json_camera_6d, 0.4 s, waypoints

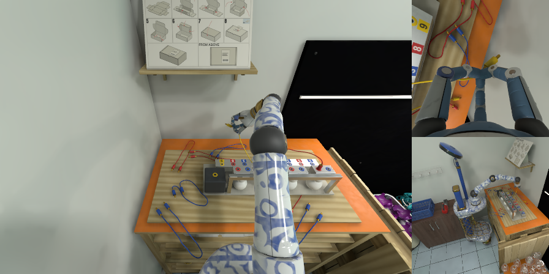R 153 -51 890, -51 38 77, 15 -85 51, 0, tips 0 -6 133, 3 3 133, -7 4 134. Base. Head 0 40. Camera 1602, 0 -76 -64
{"arm": {"position": [0.153, -0.051, 0.890], "rotation": [-0.847, -0.377, -0.374, 0.150, -0.845, 0.513], "gripper": 0.000, "thumb": [0.000, -0.006, 0.133], "index": [0.003, 0.003, 0.133], "middle": [-0.007, 0.004, 0.134]}, "base": [0.000, 0.000, 0.000], "head": [0.002, 0.700]}

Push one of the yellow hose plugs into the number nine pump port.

{"arm": {"position": [0.153, -0.051, 0.890], "rotation": [-0.847, -0.378, -0.374, 0.150, -0.845, 0.513], "gripper": 0.032, "thumb": [0.000, 0.018, 0.109], "index": [-0.023, -0.013, 0.096], "middle": [0.023, -0.014, 0.095]}, "base": [0.000, 0.000, 0.001], "head": [0.002, 0.701]}
